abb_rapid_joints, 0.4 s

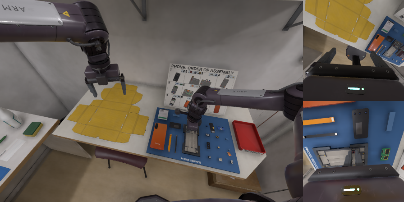R joints 86 48 -118 90 -60 -3 -118, 477 -279 38, 0 0 -100, 94 -35 0, 9. L joints 133 15 -131 88 -64 42 157, 536 111 339, 0 0 -100, 0 -100 0, 110. Torso joints 852. Base. Camera 136 -12 702, 67 -9 -74, -13 -99 0
T_ROB_R: MoveAbsJ [86.3,48.1,-117.6,90.4,-59.5,-3.0,-117.6], vmax, fine, tool0;
T_ROB_R: g_MoveTo 8.8;
T_ROB_L: MoveAbsJ [133.2,15.4,-131.2,88.0,-64.4,42.0,156.9], vmax, fine, tool0;
T_ROB_L: g_MoveTo 110.0;
Set_torso [851.6];
Set_base [0.0,0.0,0.0];

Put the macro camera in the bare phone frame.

T_ROB_R: MoveAbsJ [86.0,48.1,-117.6,90.3,-59.2,-3.1,-117.7], vmax, fine, tool0;
T_ROB_R: g_MoveTo 6.3;
T_ROB_L: MoveAbsJ [133.1,15.4,-131.2,87.9,-64.4,42.0,156.8], vmax, fine, tool0;
Set_base [-0.2,-0.1,0.0];
